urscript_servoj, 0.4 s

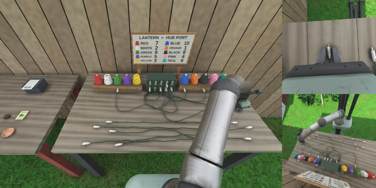R joints 26 66 -33 63 16 40 41, 545 -539 16, 2 -42 -91, -100 -4 0, 22. Torso joints 491. Base. Head 0 46. Camera 13 150 704, 70 0 -72, 0 -100 0
servoj([0.4468, 1.1458, -0.5723, 1.0957, 0.2832, 0.6950, 0.7096])
rq_move(205)
set_torso([0.491])
set_base([0.000, 0.000, 0.0000])
set_head([0.0001, 0.7987])

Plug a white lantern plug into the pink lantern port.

servoj([0.4457, 1.1447, -0.5723, 1.0983, 0.2833, 0.6934, 0.7097])
rq_move(255)
set_base([0.000, 0.000, -0.0003])
